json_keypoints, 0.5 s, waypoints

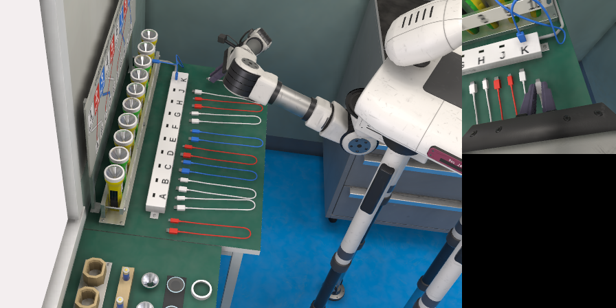R 794 -135 827, 51 28 -81, 48 -88 0, 11. Base. Camera 24 1297 2285, 28 -60 -75, -84 -53 12
{"arm": {"points": [732.8, -168.8, 924.7, 786.9, -121.6, 827.2, 801.9, -149.2, 827.3]}, "base": [0.0, 0.0, 0.000]}

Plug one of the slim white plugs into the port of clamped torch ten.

{"arm": {"points": [779.7, -197.9, 1010.2, 833.8, -152.6, 912.6, 844.4, -169.5, 912.7]}}
